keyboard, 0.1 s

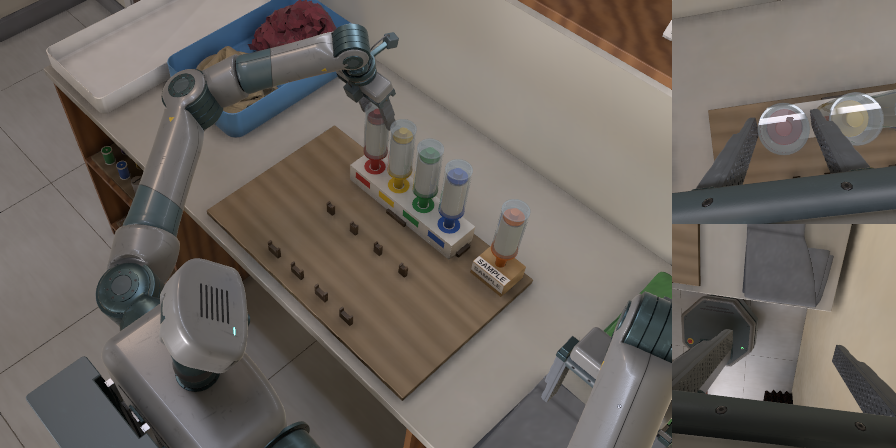R 341 984 404, 0 100 0, 68 0 -74, 128. L 91 1217 1230, 25 94 23, 68 0 -73, 67. Base. Camera 1461, 0 80 60, 100 0 0

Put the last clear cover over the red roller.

L> a2 r2 s3 z5
